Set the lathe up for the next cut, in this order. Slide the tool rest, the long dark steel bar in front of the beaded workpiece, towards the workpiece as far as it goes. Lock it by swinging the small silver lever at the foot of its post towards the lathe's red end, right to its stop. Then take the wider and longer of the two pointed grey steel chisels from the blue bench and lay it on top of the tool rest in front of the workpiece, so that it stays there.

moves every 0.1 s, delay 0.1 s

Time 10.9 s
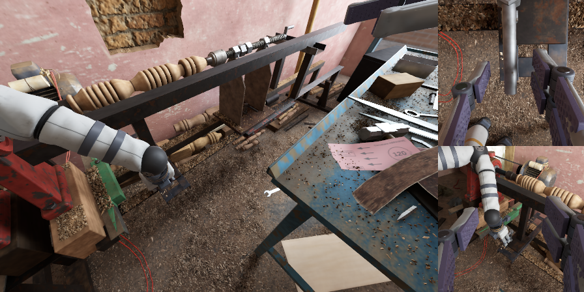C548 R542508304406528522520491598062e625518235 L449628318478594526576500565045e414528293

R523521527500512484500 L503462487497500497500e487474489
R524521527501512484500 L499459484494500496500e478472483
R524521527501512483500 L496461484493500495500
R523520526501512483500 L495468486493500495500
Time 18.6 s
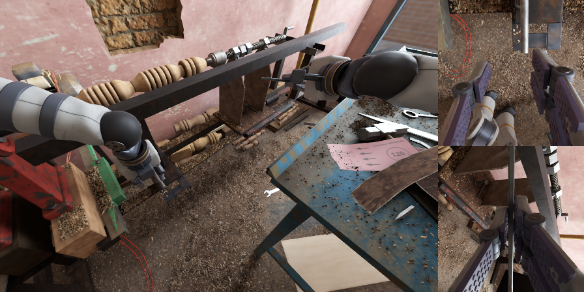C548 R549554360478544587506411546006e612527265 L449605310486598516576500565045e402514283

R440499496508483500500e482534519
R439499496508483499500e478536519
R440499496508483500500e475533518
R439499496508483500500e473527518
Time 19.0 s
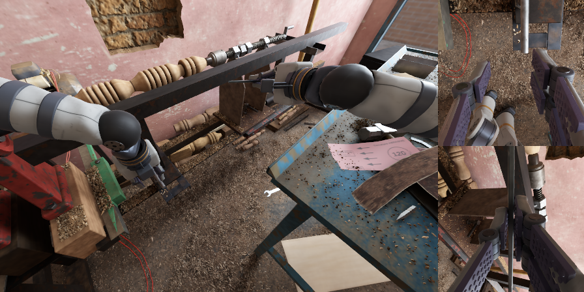C548 R525554358458535584497407538006e605539273 L449604310486598516576500565045e401514282

R440499496509483500500e472523517
R439499496509483500500e470517518
R439499496508484500500e469510518
R441499496508484500500e468502517
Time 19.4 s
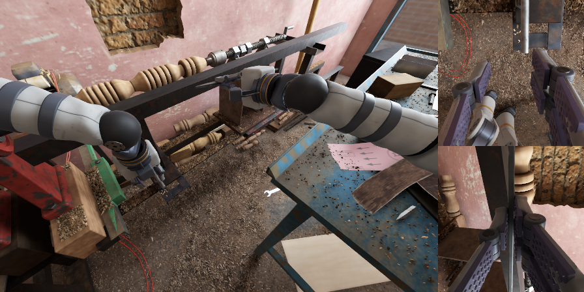C548 R501554357439527574490404526006e594548280 L449604310486598516576500565045e402514282

R442501497508485500500e466499516
R447506501507487500500e465498515
R452512505506489499500e464499514
R464518512504494499500e466503510
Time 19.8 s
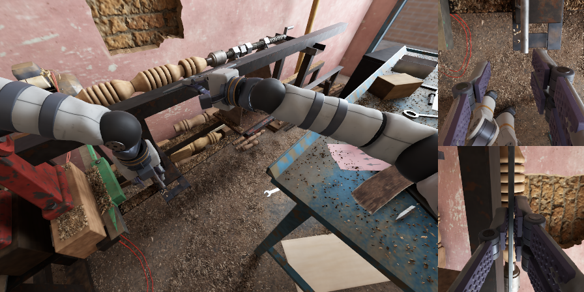C548 R478555356424520562487402515006e580548287 L449605310486598516576500565045e402514283

R473522516e468507507
R483520517
R488515514
R494506508
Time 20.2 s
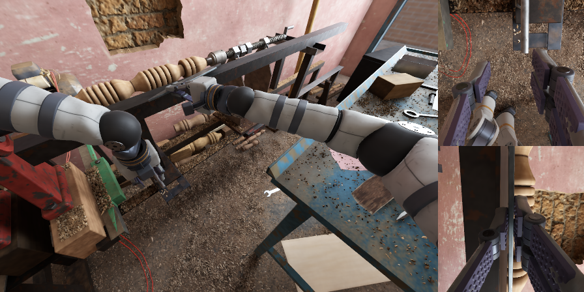C548 R466563361420518558486402512006e568549290 L449604310486598516576500565045e402514282

R498503503501500499500
hold
hold
hold
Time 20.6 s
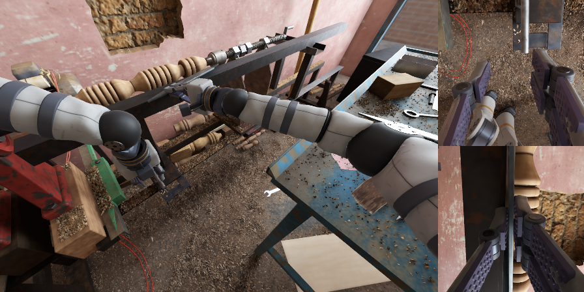C548 R465564363420518558486402510006e565549290 L449604310486598516576500565045e401514282

R500501501500500501524
hold
hold
hold
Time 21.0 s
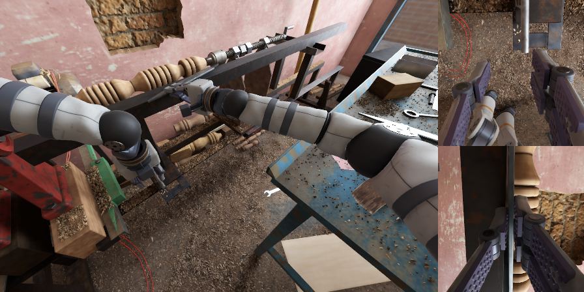C548 R465564363420517558487401510008e565550290 L449604310486598516576500565045e401514282

R500503501
hold
R505499496
R515497489
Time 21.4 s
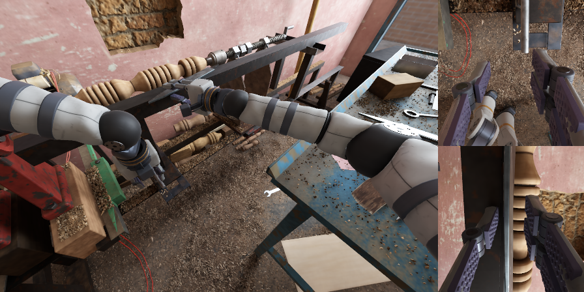C548 R465565364420517558486401510030e565550290 L449604310486598516576500565045e402514282

R525490482
R532481477
R533472475
R534468474
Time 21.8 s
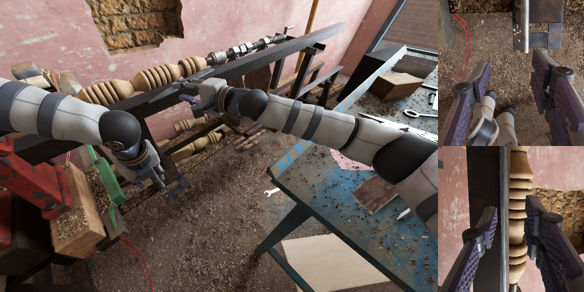C548 R475560356421517558486401511030e576551287 L449604310486598516576500565045e401514282

R531468476
R526473480
R517482487
R507491494
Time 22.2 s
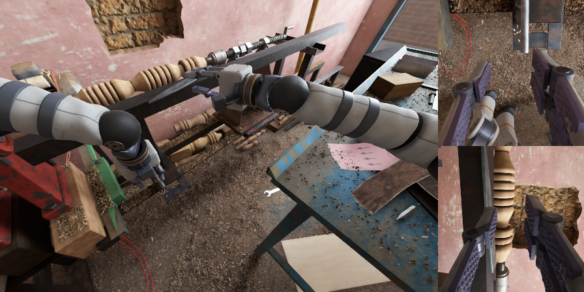C548 R487549348421517558486401510030e590546282 L449604310486598516576500565045e401514282

hold
hold
R500500500
hold
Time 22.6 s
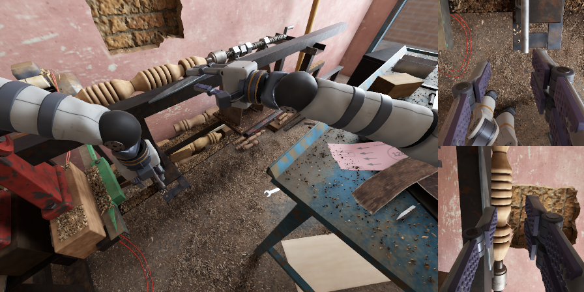C548 R488547347420517558486401511030e593544281 L449604310486598516576500565045e402514282

hold
hold
hold
hold
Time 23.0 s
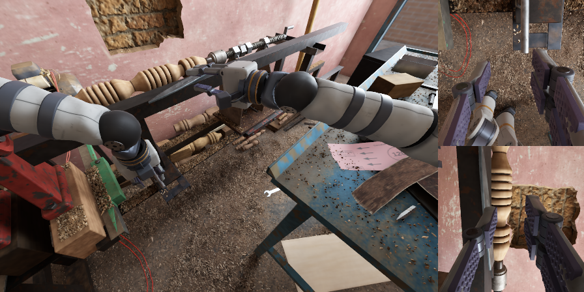C548 R488547347420517558486401510030e593544281 L449604310486598516576500565045e402514282

hold
hold
hold
hold
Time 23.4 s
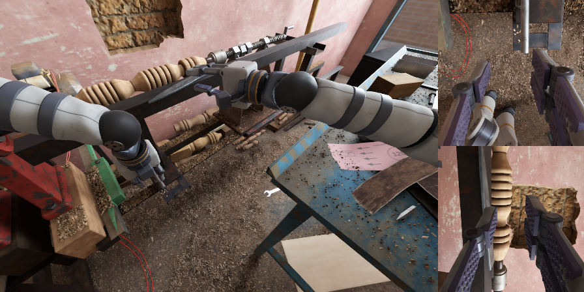C548 R488547347420517558486401510030e593544281 L449604310486598516576500565045e402514282

done
